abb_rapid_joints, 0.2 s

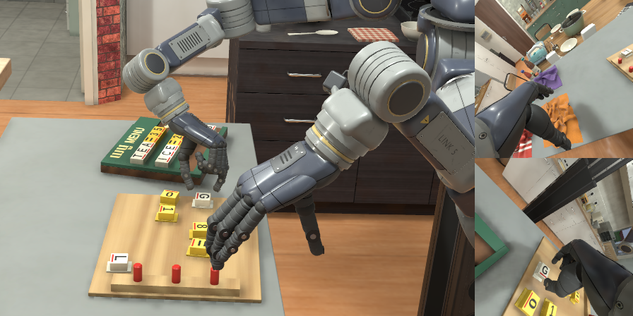R joints 15 76 -94 61 120 -89 -132, 438 -6 52, 4 30 -95, -98 18 2, 21, tips 15 22 124, 15 72 125, 7 43 74, -9 40 66, -21 39 60. L joints 81 68 -39 81 66 -97 -19, 428 549 248, 0 0 -100, -100 0 0, 96, tips 15 12 123, 21 -106 124, 4 -106 125, -13 -107 122, -28 -104 102. Torso joints 597. Base. Camera 596 1319 716, -15 -90 -41, -99 14 5
T_ROB_R: MoveAbsJ [15.4,75.7,-94.3,61.2,119.7,-89.2,-132.2], vmax, fine, tool0;
T_ROB_R: g_MoveTo 20.8;
T_ROB_R: Set_thumb [15.1,21.7,123.9];
T_ROB_R: Set_index [15.1,71.7,125.4];
T_ROB_R: Set_middle [6.6,43.2,74.3];
T_ROB_R: Set_ring [-9.5,39.9,66.0];
T_ROB_R: Set_little [-20.9,38.6,59.7];
T_ROB_L: MoveAbsJ [81.2,67.9,-38.9,81.3,65.7,-96.6,-19.4], vmax, fine, tool0;
T_ROB_L: g_MoveTo 96.0;
T_ROB_L: Set_thumb [15.1,12.0,123.1];
T_ROB_L: Set_index [21.1,-105.7,124.2];
T_ROB_L: Set_middle [4.0,-106.2,125.3];
T_ROB_L: Set_ring [-12.5,-106.9,121.5];
T_ROB_L: Set_little [-28.1,-104.4,102.2];
Set_torso [597.4];
Set_base [0.0,0.0,0.0];

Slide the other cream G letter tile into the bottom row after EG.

T_ROB_R: MoveAbsJ [15.4,75.4,-94.3,61.2,119.5,-88.9,-132.3], vmax, fine, tool0;
T_ROB_R: g_MoveTo 21.0;
T_ROB_R: Set_thumb [15.3,22.1,124.0];
T_ROB_R: Set_index [15.1,70.9,125.4];
T_ROB_R: Set_middle [6.6,43.3,74.5];
T_ROB_R: Set_ring [-9.5,39.8,65.9];
T_ROB_R: Set_little [-20.7,38.6,59.7];
T_ROB_L: MoveAbsJ [81.2,67.9,-38.8,81.3,65.8,-96.6,-19.4], vmax, fine, tool0;
Set_base [-0.1,-0.1,0.0];
